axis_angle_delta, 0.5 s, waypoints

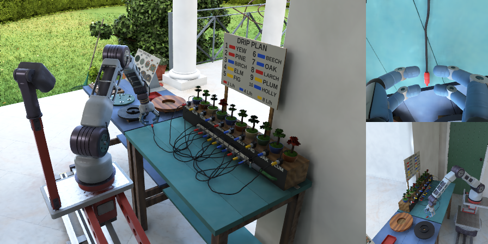R 679 -496 38, -7 -20 -98, 39 90 -21, 20, tips 18 -18 130, 18 18 130, -18 19 130, -18 -19 130. Base. Camera -831 299 915, 73 -50 -46, -56 -83 0

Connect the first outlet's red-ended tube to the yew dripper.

position: -0.4 -0.8 -4.0; rotation: 0.26 -0.22 -0.94 0.1; thumb: 0.0 0.0 0.0; index: 0.0 0.1 0.0; middle: 0.0 0.0 0.0; ring: 0.0 0.0 0.0
